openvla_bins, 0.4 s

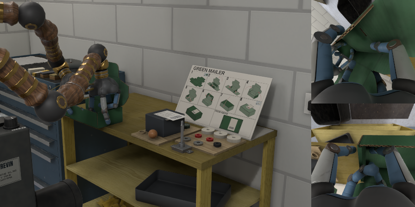R -201 61 1793, 15 96 23, 3 -24 97, 63, tips 0 -42 179, 38 1 181, 0 41 181, 27 0 110. L -322 8 1933, 58 77 -28, -52 61 60, 74, tips 0 43 179, 92 13 180, 0 -50 179, -58 -16 181. Base. Camera 573, 0 -96 -27

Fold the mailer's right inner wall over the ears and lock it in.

129 116 125 138 123 134 47 128 138 128 117 129 125 128 114 126 91 129 173 128 128 128 128 128 128 109 128 128 128 128 128 128 128 128 128 128 128 128 128 128 128
